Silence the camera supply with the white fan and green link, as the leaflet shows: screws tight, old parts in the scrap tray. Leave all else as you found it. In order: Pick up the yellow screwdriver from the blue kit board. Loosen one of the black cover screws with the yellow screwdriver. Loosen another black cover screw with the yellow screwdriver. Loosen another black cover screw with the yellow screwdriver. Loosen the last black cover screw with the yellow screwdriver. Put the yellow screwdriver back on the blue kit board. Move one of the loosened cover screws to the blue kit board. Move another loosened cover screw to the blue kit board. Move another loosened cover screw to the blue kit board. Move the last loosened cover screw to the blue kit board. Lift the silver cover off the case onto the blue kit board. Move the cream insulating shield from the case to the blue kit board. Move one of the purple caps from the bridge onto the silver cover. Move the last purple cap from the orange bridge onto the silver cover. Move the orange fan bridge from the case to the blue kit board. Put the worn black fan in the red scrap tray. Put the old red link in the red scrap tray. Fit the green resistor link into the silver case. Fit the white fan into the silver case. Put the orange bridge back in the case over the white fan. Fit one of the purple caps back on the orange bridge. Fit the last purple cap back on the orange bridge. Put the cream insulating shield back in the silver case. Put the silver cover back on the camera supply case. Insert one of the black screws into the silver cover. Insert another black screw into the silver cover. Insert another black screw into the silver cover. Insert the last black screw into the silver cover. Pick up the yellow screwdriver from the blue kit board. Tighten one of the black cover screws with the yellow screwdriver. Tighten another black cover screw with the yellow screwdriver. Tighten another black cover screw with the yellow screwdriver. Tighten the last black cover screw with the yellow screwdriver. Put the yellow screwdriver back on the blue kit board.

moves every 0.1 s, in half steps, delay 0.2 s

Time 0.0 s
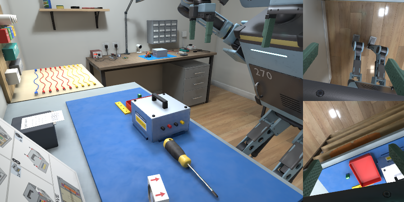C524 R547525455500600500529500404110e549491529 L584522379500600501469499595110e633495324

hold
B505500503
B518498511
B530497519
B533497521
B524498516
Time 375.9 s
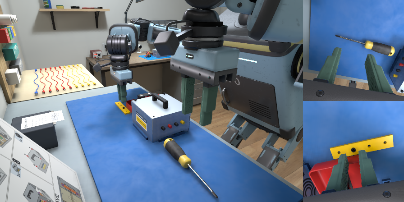C524 R470580433500600499452501588018e485518508 L520546333500600500451500587040e593509312

R502530500
R500520500
R500510500
R500504500
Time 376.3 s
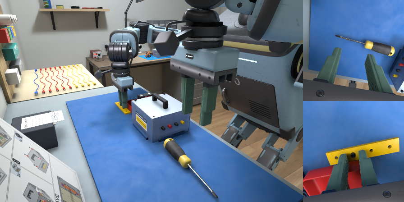C524 R470587433500600499452500588018e484521508 L520546333500600500451500587040e593509312

hold
hold
R500500500500500500481
hold
hold
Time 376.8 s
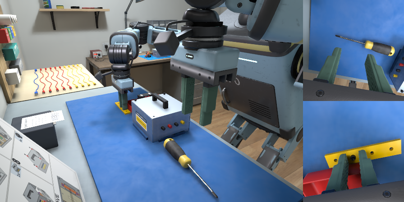C524 R470588433500600499452500588018e484521508 L520546333500600500451500587040e593509312

hold
R500492500e501492496
R500482500e502484498
R500464500500498500500
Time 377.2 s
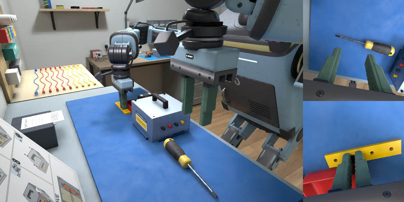C524 R470588433500600499452500588007e484522508 L520546333500600500451500587040e593509312

R500444498
R503442494500488500500
R508454487502474500500
R512466478502460500500
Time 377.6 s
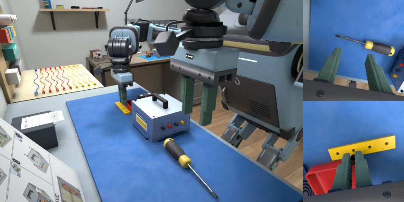C524 R470580433500600499452500588007e485517508 L520546333500600500451500587040e593509312

R513472472500448500500
R517474468500438500500
R520474463500430500500e499490467
R523474457500422500500e500488462
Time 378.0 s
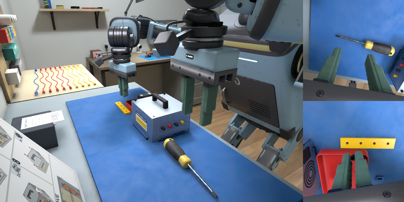C524 R472572429499600500429500570007e485514504 L520546333500600500451500587040e593509312

R524476455500414500500e501490460
R526478454500410500500
R526480454500410498500
R526482454500410498500
